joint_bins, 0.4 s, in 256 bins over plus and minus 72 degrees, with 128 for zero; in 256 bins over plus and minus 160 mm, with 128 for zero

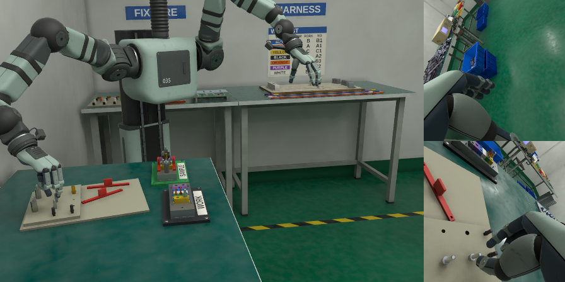R joints 131 51 -49 76 -60 -19 -54, 403 -567 55, 7 3 -100, 93 36 8, 7, tips 12 25 104, 13 54 105, 6 37 62, -8 34 55. L joints 157 -14 -39 120 -40 -6 -5, 481 289 235, 0 0 -100, -100 0 0, 81, tips 13 10 103, 18 -89 104, 3 -89 105, -11 -90 102. Torso joints 686. Base. Camera 1299 -836 416, -73 63 -27, 66 75 -3

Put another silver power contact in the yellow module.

124 130 132 126 129 129 127 24 128 128 128 128 128 128 128 128 128 128 128 128 128 128 128 128 128 128 128 255 128 128 128 128 128 128 128 128 128 128 128 128 128 128 128 128
